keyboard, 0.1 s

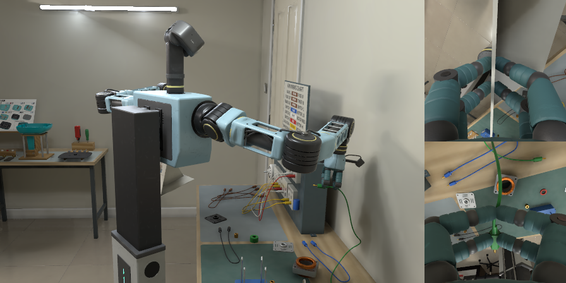R 395 421 1210, -11 99 3, -21 0 -98, 0, tips 19 -5 110, 19 7 110, -19 9 109, -19 -10 109. L -281 353 1849, -20 97 -15, 78 25 58, 0, tips 19 4 129, 19 -9 129, -19 -9 130, -19 3 129. Base. Camera 713, 0 21 98, 100 -1 0

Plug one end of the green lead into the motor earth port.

R> r14 w8 i1 e8 j2
